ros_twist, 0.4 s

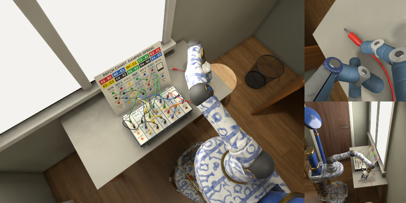R 480 -208 42, -61 -13 -78, 75 21 -62, 26, tips 0 28 102, 15 8 146, -15 8 146. Base. Camera 267 357 995, 30 -22 -93, -58 -82 1

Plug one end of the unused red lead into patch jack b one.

twist: {linear: {x: 0.006, y: 0.002, z: 0.000}, angular: {x: -0.08, y: 0.14, z: -0.04}}
gripper: {position: 0.026}
thumb: {thumb_x: 0.000, thumb_y: 0.000, thumb_z: 0.000}
index: {index_x: 0.000, index_y: 0.000, index_z: 0.000}
middle: {middle_x: 0.000, middle_y: 0.000, middle_z: 0.000}
cmd_vel: {linear: {x: 0.000, y: 0.000}, angular: {z: 0.000}}
